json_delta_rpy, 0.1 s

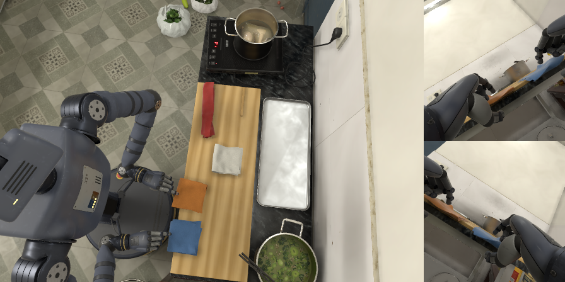R 308 -104 762, 83 19 -53, 53 8 85, 29, tips 14 16 124, 15 77 125, 6 44 74, -10 40 66, -22 39 59. L 314 64 762, 81 -24 -53, -52 11 -85, 29, tips 15 -16 124, 15 -78 125, 6 -44 75, -10 -40 66, -21 -39 60. Base. Camera 484 -89 2007, -2 31 -95, 99 11 1

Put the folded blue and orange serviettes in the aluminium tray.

{"right": {"position": {"x": 7.1, "y": -0.9, "z": -0.4}}, "left": {"position": {"x": 6.2, "y": 0.1, "z": -0.4}, "grip": 0.30}}
